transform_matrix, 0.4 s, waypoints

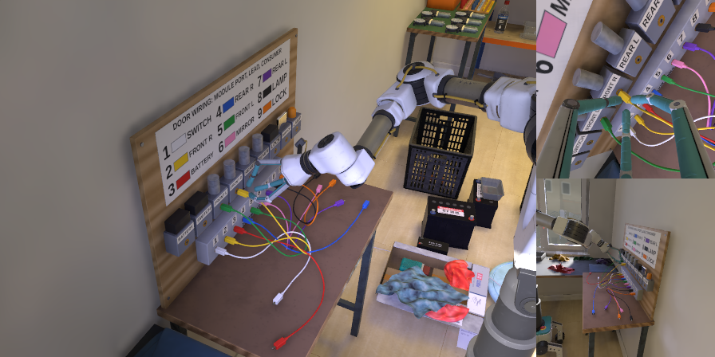R 694 -130 224, 77 -9 -64, -63 8 -77, 19, tips 0 -14 199, 14 9 200, -14 9 199. Base. Camera 268 869 1025, 29 -76 -58, -93 -36 0
matrix: -0.119 -0.631 0.766 0.694 -0.993 0.078 -0.090 -0.130 -0.003 -0.772 -0.636 0.224; gripper: 0.019; thumb: 0.000 -0.014 0.199; index: 0.014 0.009 0.200; middle: -0.014 0.009 0.199
base: 0.000 0.000 0.000

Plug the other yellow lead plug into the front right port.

matrix: -0.120 -0.636 0.762 0.692 -0.993 0.071 -0.097 -0.130 0.008 -0.768 -0.640 0.216; gripper: 0.009; thumb: 0.000 -0.011 0.200; index: 0.009 0.005 0.200; middle: -0.010 0.006 0.199
